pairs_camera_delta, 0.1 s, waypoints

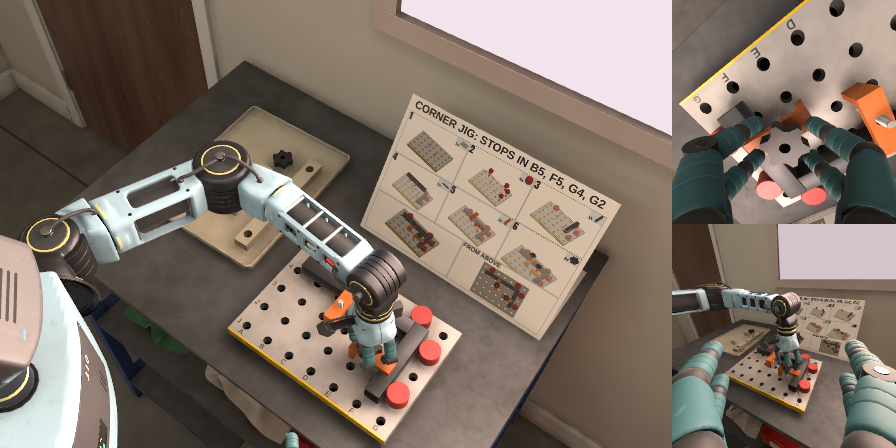R 9 289 868, 16 -70 69, 99 15 -8, 112, tips 19 -66 131, 19 66 131, -19 66 131, -19 -66 131. L 57 210 1208, -1 59 81, -31 -77 56, 39, tips 19 28 131, 19 -27 132, -19 -27 131, -19 28 131. Base. Camera 1192, 0 -59 -81

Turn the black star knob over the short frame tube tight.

R: position x=+0 y=+0 z=+0 rotation rx=+0.0 ry=+0.1 rz=+0.0 | L: position x=+0 y=+0 z=+0 grip=-3 thumb thumb_x=+0 thumb_y=-2 thumb_z=+0 index index_x=+0 index_y=+3 index_z=+0 middle middle_x=+0 middle_y=+3 middle_z=+0 ring ring_x=+0 ring_y=-3 ring_z=+0
